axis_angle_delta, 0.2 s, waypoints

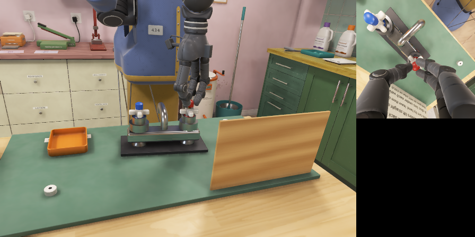R 709 -48 163, -1 2 -100, -67 74 2, 7, tips 0 -19 176, 15 9 177, -15 11 178. Base. Camera 1365 -271 410, -88 26 -41, 25 97 6

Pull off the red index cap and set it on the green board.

position: 0.0 -0.1 0.4; rotation: 0.39 0.92 -0.10 0.1; gripper: 0.0; thumb: 0.0 2.1 -0.9; index: 0.0 -1.5 -0.7; middle: 0.0 -1.7 -0.7
base: 0.0 0.0 0.0
